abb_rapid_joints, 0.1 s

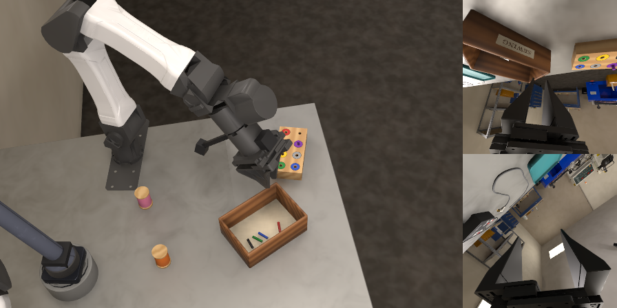R joints -57 -60 167 10 18 2, 270 -328 127, 95 27 -14, -18 87 46, 75. L joints 22 -9 127 23 87 -8, 376 171 82, 55 -28 -79, 50 86 4, 22. Camera 417 -472 1009, -10 60 -79, 100 5 -8
T_ROB_R: MoveAbsJ [-57.5,-60.0,166.8,10.1,18.5,2.3], vmax, fine, tool0;
T_ROB_R: g_MoveTo 75.0;
T_ROB_L: MoveAbsJ [21.6,-8.6,127.3,23.2,86.6,-8.3], vmax, fine, tool0;
T_ROB_L: g_MoveTo 21.6;

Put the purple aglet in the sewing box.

T_ROB_L: MoveAbsJ [12.9,-9.6,129.7,19.5,84.8,-9.1], vmax, fine, tool0;
T_ROB_L: g_MoveTo 21.3;
